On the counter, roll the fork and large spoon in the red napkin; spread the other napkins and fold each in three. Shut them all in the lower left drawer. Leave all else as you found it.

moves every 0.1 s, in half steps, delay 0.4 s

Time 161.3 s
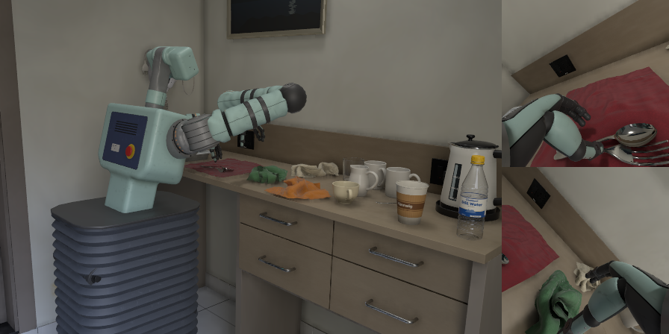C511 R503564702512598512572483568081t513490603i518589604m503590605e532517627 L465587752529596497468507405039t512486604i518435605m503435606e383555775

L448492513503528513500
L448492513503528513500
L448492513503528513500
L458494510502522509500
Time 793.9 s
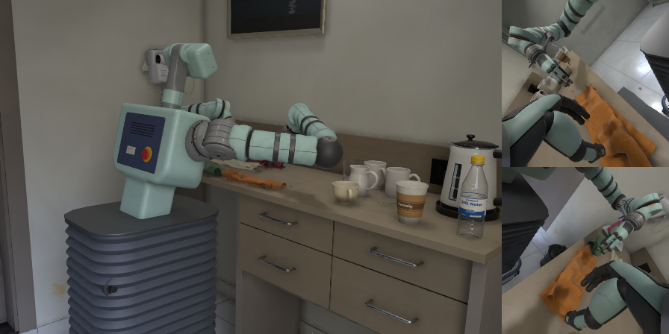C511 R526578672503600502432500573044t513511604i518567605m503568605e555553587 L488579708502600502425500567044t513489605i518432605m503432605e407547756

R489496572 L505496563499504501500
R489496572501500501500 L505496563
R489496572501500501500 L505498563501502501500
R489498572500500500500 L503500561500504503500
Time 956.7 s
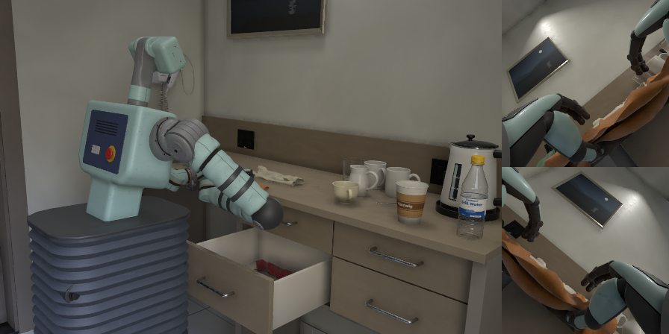C511 R498598670548555568541417538044t512511604i518568605m503568606e513595572 L475598695572555543459583462043t513488604i518433605m504432605e379597719

R499500499499500501500t500504500i500496500m500496500 Lt500497500i500504500m500505500
R499500499i500496500m500496500 L497500500t500497500i500504500m500505500
R497502497t500503500i500496500m500496500 L497502500i500504500m500505500
Rt500503500i500496500m500496500 L497502497499500501500t500497500i500504500m500505500
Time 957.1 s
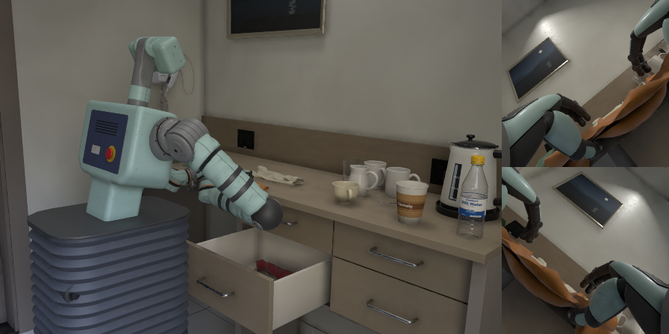C511 R498599670548555568541417538033t512517604i518563605m503562605e513595572 L475599695571556543459582461033t513483604i518437605m504437605e378597718

R499500499499500501500t500504500i500496500m500496500 Lt500497500i500504500m500505500
R499500499t500504500i500496500m500496500 L499500499t500497500i500504500m500505500
R496502498t500504500i500496500m500496500 L499502499t500497500i500504500m500505500
R496502498499500501500t500504500i500496500m500496500 L497502497499500501500t500496500i500504500m500505500
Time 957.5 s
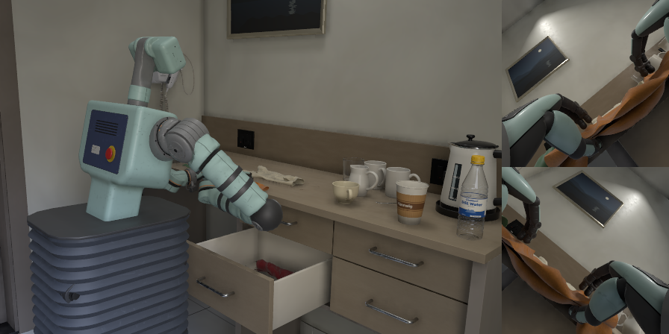C511 R498600670548556567542418539025t513520604i518558605m503557605e512596571 L474600695571556542458582461025t513480604i518442605m504443605e378597718

R497500497t500504500i500496500m500496500 Li500504500m500505500
R497500497t500504500i500496500m500496500 L499500499t500496500i500504500m500505500
Rt500504500i500496500m500495500 Lt500496500i500504500m500505500
Rt500504500i500496500m500495500 Lt500496500i500504500m500506499
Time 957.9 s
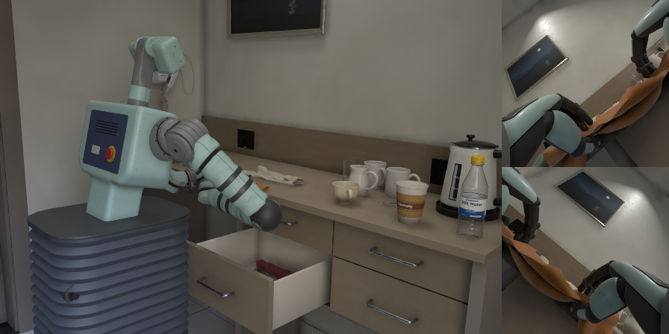C511 R498601670548557567543419539017t513523604i518554605m503553605e512596571 L474601695571557542458582460018t513478604i518446605m504448605e378598718

Rt500504500i500495500m500495500 Lt500496500i500504500m500507499
R500498500t500504500i500495500m500494499 Lt500496500i500505500m500502499
Rt500504500i500495500m500498499 Lt500496500i500505500
Rt500504500i500494500 Lt500496500i500505500
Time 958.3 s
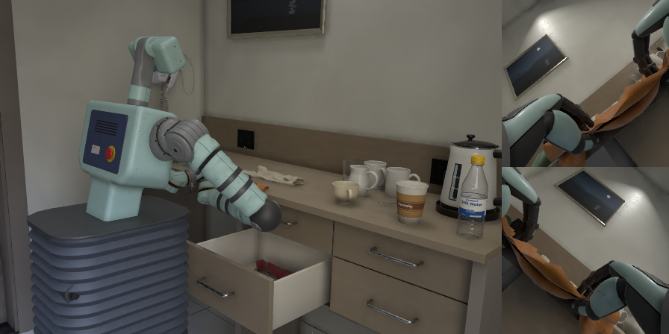C511 R497601669547558567543419540009t513528604i518549605m503549605e512596571 L474601695571557542458581460009t513473604i518451605m504452606e378598718

Rt500505500i500493499 Lt500495500i500506499
Rt500506500i499497499 Li500503499
Rt500506500 Lt499494500
Rt500507499i499496498 Lt499493500
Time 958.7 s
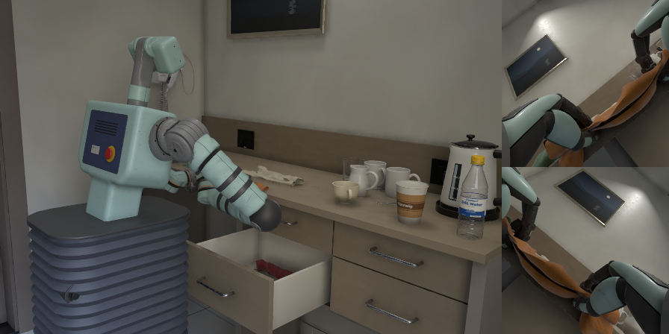C511 R497601669547557567543419540003t513531605i518546606m503548606e512596571 L474601695571557542458581460004t513470604i518454606m503452606e378598718

Rt500509497i499490497m500496499 Lt499492499
Rt501514494i499486495m500494498 L500500500t500492497i499509497m500504498
Rt502518493i498484494 Lt501485495i499513495m500508497
Rm501494497 Lt502480493i498516494m500509497
